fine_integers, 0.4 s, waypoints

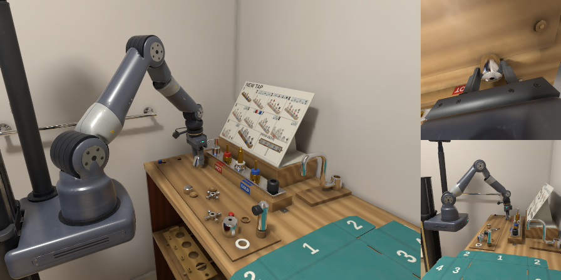R 524 231 34, 9 0 -100, -1 100 0, 47. Base. Camera 51 -730 510, 46 82 -34, 87 -49 -1
52383,23140,3361,-120,30511,-70,4712,0,0,0

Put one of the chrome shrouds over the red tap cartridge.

52292,23124,4560,-105,30546,105,4004,-1,0,1
